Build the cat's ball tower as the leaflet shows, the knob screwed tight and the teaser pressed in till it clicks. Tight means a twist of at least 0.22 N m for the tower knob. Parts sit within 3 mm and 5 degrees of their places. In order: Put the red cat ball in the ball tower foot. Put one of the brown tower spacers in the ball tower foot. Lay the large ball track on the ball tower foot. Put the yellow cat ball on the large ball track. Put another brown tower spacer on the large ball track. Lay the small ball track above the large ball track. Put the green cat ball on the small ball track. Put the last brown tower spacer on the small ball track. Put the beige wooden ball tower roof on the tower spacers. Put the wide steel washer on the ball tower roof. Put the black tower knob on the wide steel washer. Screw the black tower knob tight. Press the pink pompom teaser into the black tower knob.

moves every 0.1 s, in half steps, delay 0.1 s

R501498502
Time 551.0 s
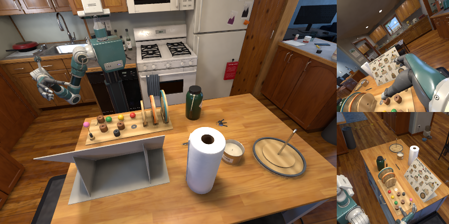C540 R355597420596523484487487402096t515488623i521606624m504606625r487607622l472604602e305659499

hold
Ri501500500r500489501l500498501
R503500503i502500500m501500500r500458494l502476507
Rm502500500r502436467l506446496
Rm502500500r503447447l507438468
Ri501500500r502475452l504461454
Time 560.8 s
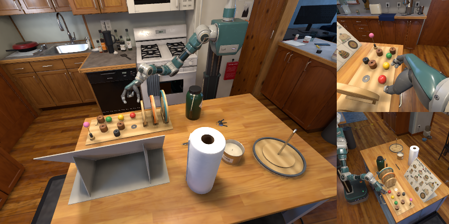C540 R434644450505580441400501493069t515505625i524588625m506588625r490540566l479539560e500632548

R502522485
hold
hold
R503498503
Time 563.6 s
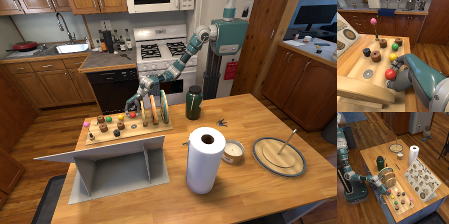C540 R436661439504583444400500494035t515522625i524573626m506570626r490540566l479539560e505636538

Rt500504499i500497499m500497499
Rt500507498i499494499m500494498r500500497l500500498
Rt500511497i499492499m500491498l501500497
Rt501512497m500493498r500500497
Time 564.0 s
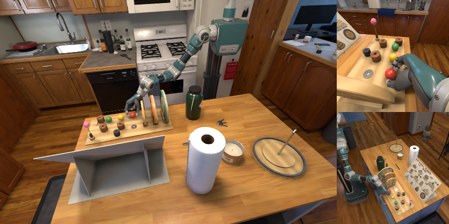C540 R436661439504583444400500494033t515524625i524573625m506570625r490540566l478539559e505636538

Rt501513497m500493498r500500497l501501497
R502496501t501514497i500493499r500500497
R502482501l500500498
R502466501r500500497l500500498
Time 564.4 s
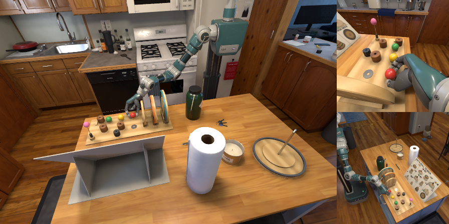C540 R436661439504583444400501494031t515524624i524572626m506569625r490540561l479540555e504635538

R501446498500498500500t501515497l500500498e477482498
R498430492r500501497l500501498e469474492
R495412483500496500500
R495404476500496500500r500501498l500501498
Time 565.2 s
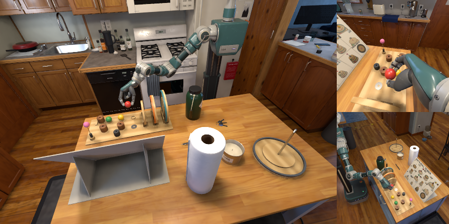C540 R434631432505583444400500490026t515528624i524570625m506566625r490541557l478541551e494624530

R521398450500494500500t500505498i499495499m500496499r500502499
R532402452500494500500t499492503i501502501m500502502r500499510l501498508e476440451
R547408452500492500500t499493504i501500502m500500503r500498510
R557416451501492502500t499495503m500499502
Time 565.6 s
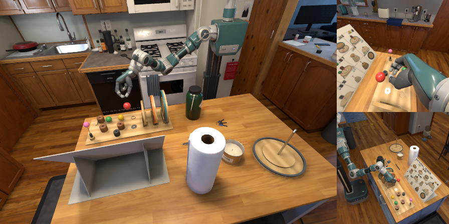C540 R438611421508583445401500486007t516539621i523563624m506560623r490542558l478541552e488613519

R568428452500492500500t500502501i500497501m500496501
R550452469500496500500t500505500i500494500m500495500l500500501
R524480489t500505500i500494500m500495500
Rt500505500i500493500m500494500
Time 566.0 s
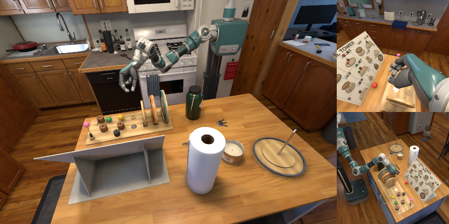C540 R449596412509584446402500482010t515535624i524562626m506558626r490540566l479539559e487605509

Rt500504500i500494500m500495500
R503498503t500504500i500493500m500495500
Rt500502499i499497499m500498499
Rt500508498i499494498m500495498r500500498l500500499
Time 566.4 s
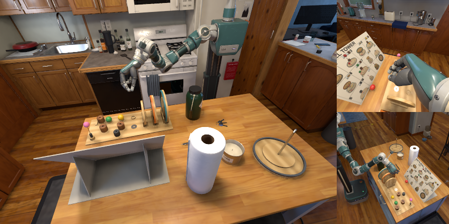C540 R449596412510584446402500482000t515541624i524554626m506552626r490540566l479539560e487605509

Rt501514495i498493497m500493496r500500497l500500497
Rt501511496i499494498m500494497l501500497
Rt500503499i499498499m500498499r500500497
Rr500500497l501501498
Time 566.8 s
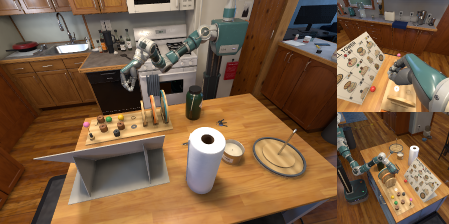C540 R449596412510584446402500482000t516544624i524551625m506550625r490540564l479539557e487605509

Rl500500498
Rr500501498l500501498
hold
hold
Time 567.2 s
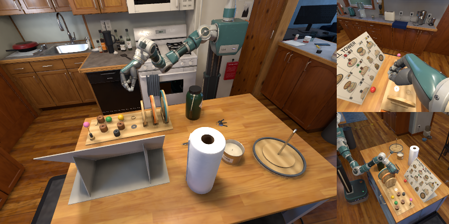C540 R449596412510584446402500482000t515542624i523552625m506550625r491540561l479540555e487605509

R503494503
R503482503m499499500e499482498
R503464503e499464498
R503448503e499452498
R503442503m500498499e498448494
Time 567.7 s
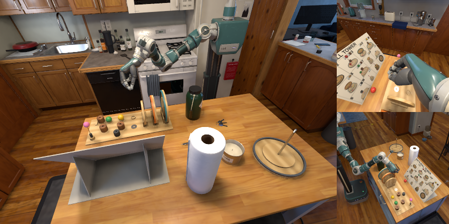C540 R449593411510584446402500482000t515543624i523552625m506551625r491541560l479540554e487601509

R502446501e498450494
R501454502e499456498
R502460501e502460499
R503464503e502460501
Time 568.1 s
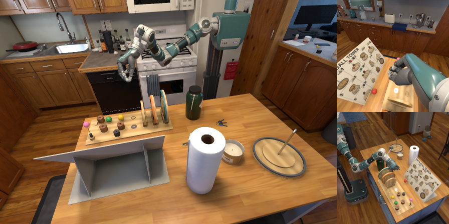C540 R449581411510584446402500482000t515543624i523552625m506550625r491541560l479540554e487589508

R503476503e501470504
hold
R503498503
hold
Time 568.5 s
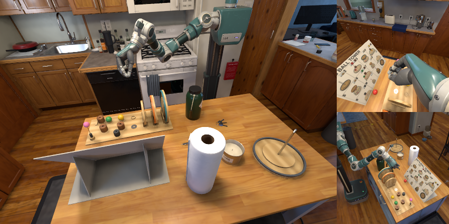C540 R449578412510584446402500482000t515543624i523552625m506550625r491541560l479540554e487586509

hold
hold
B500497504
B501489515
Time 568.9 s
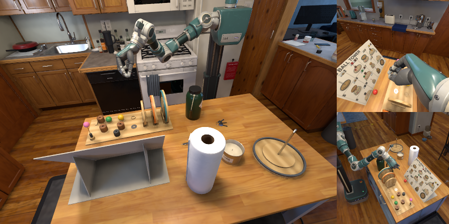C540 R449578411510584446402500482000t515543624i523552625m506550625r491541560l479540554e487586509

B503479528
B505471538
B505470539
B504476533
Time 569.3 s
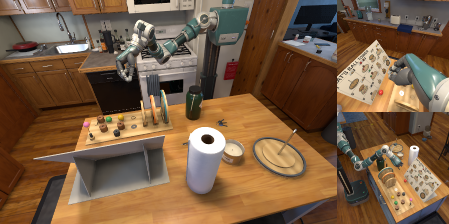C540 R453578398514584447403500474000t515543624i523552625m506550625r491541560l479540554e484586500

B502487518
B501493505
B500489498
B501479499
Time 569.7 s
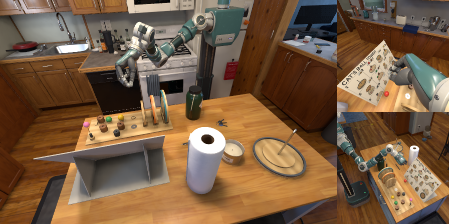C540 R456577390516584448405499469000t515543624i523552625m506550625r491541560l479540554e481586492

B501471500
B502470500
B501477500
B501489500
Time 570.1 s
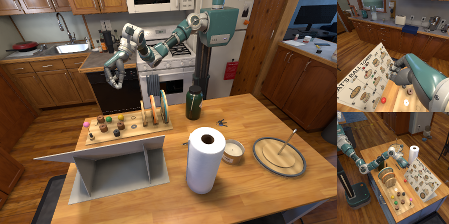C540 R442579387517584448405500470000t515543624i523552625m506550625r491541560l479540554e469586489

hold
hold
hold
hold
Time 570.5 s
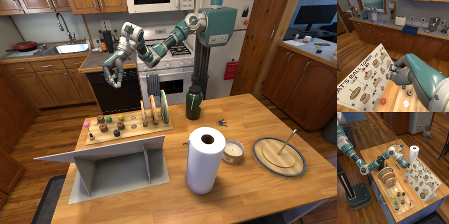C540 R445577387516584448405499469000t515543624i523552625m506550625r491541560l479540554e469586489

hold
hold
hold
hold
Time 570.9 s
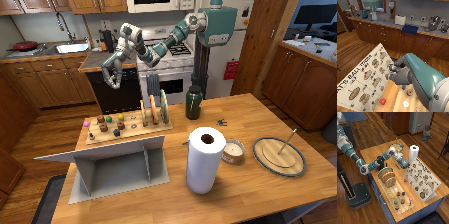C540 R443578387517584448405500470000t515543624i523552625m506550625r491541560l479540554e469586489

hold
hold
R507516504502504499500t500501500i501500500m501501500r499500501l500500501
R514536504504510499500t500487502i502512502m501513502r500500502l500500502
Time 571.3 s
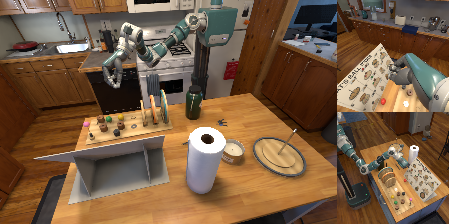C540 R443578387516584448405500470000t515543624i523552625m506550625r491541560l479540554e469586489

R520556505508514498500t500473502i503529502m501530501l500499504
R524564504510518497500t500468500i502533500m500533500r500500502l500499504
R526572503512522497500t500474499i499522499r500500502l500499503
R526576503513524496500i497512498m499512499
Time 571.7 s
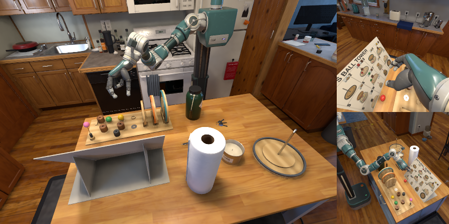C540 R447589387512586451402503480049t515516626i526580627m507580626r490541563l479539558e471590489

R526578503513524496500i498504499r500500502
R526576503513524496500r500500502
R526576503513526496500
R526576503513526496500e531514479
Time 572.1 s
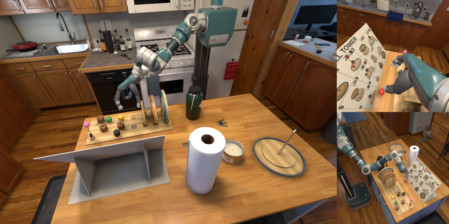C540 R452608388506591459400506500066t515506625i524587625m506587626r490541565l479539559e479597485

R525578501513526496500e531512477
R523578502513526496500
R523578500513524496500
R521576500513524496500
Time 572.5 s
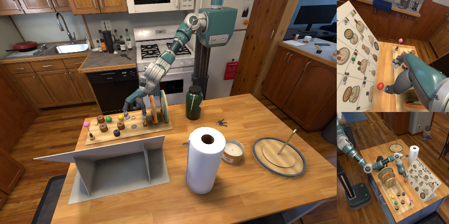C540 R457624388501594467402508519066t515506625i524587625m506587626r490541566l479539559e486600481

R520578498512522497500
R517578495510520497500
R512574492508516498500
R509568493508512498500
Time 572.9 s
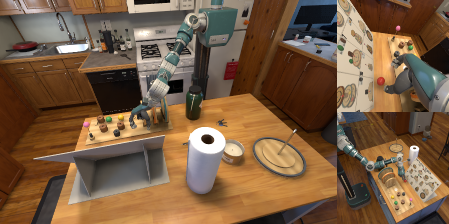C540 R460638387499596473406508532066t515506625i524587625m506587626r490541566l479539559e492601476

R507556494
R505542495502504499500
R501522498
hold
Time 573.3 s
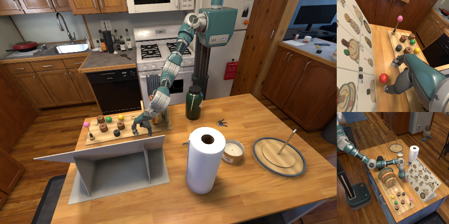C540 R461649385499597477407508536066t515506625i524587625m506587626r490541566l479539559e498600472

R501498504
hold
hold
hold
R504510499t500503500i500495500m500495500
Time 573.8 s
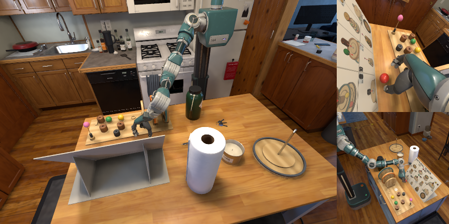C540 R461649385499597476407508536066t515506625i524587625m506587626r490541566l479539559e498600471

R507524496
R509534493502498501500t500503500i500495500m500495500
R508536492504498501500t500503500i500495500m500495500
R506534492t500503500i500495500m500494500
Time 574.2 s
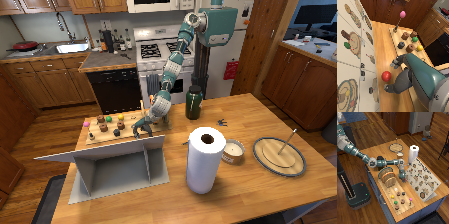C540 R462656383499598478407507536058t515509625i524581625m506582626r490541566l479539559e502598468

R505530495t500503500i500495500m500494500
R502522499t500503500i500495500m500494500
R503514503t500504500i500495500m500494500
R503506503t500504500i500495500m500494500
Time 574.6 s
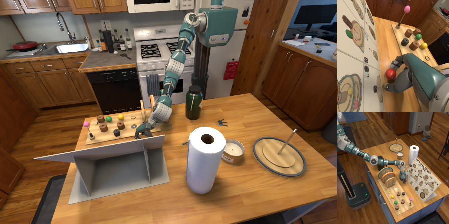C540 R462661382499598479407507536048t515512625i524576625m506575626r490541566l479539559e504595465

Rt500504500i500495500m501494500
Rt500505500i500495500m501494500
Rt500505500i500495500m500494500
R502496506t500505500i500495500m500494500
